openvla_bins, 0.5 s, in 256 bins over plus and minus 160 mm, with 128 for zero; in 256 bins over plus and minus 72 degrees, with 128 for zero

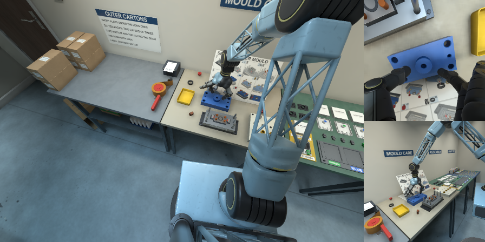R 248 -184 965, -1 51 86, -77 -55 32, 65, tips 0 -45 171, 30 122 159, 0 43 174, -30 119 162. Base. Camera 788, 0 -52 -86

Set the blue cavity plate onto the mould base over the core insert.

128 140 147 129 127 128 92 128 132 122 128 128 128 128 124 122 128 128 128 128 128 128
